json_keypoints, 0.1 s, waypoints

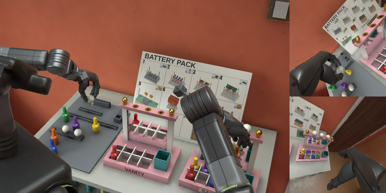R 458 -291 343, -1 0 -100, 96 -26 0, 96, tips 15 -12 123, 21 106 124, 4 106 125, -13 107 122, -28 104 102. L 468 282 224, 0 0 -100, -100 -8 0, 20, tips 16 -28 124, 23 -64 125, 6 -63 125, -10 -43 56, -22 -42 51. Camera -201 -626 1039, 59 55 -59, 68 -73 -1
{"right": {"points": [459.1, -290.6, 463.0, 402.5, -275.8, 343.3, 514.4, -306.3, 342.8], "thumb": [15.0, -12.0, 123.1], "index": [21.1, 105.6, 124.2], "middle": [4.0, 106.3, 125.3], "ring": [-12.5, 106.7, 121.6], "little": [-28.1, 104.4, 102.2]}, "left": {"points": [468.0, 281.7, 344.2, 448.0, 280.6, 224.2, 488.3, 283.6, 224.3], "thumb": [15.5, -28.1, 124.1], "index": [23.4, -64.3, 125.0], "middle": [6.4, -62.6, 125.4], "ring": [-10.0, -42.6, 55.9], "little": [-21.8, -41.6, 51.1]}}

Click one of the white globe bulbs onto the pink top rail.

{"right": {"points": [459.1, -290.8, 463.1, 402.6, -276.5, 343.3, 514.9, -305.7, 343.0]}, "left": {"points": [507.9, 206.6, 401.9, 495.0, 206.4, 281.9, 520.7, 207.2, 281.9], "thumb": [16.5, -46.5, 118.3], "index": [22.2, -56.9, 123.2], "middle": [6.0, -52.7, 121.4], "ring": [-9.8, -43.5, 55.5], "little": [-21.2, -40.9, 51.8]}}
